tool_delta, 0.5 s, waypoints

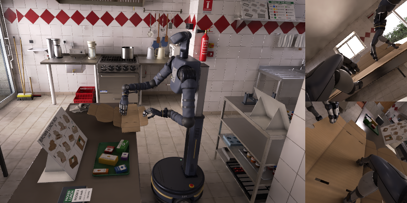R -219 843 1791, -1 100 -3, -1 -3 -100, 96, tips 15 -13 123, 21 106 124, 4 106 126, -13 107 122, -28 104 102. L -36 826 1673, -81 59 -6, 59 81 3, 25, tips 14 -24 124, 21 -64 125, 4 -65 125, -12 -65 121, -27 -66 109. Base. Camera 1740, 1 38 93, 100 -3 0

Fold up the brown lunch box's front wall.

R501499512504502500500t501502501i500500500m498503501r500500500l500500500 L528451509468508507503t503505499i500491500m500492500r500492500l499490500 B500500500
